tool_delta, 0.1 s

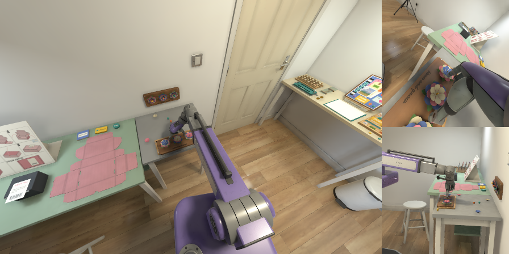R -102 751 529, 0 100 0, -92 0 -38, 65, tips 15 -10 122, 15 103 119, 6 36 87, -8 31 78, -18 32 70. Base. Camera 816, 0 77 64, 100 0 0

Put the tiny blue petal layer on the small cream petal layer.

R493494500500499506493t500506500i500495502m500500500r500500499l501500500 B500500500
